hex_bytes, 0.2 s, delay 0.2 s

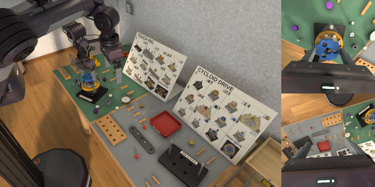R -109 469 629, 0 100 0, -45 0 89, 110. L -312 731 935, 1 100 0, 87 -1 -49, 74. Base. Camera 869, 0 68 73, 100 0 0

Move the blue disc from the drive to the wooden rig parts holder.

7FF7FF80180080080000097163B7CB80080080069D800800800
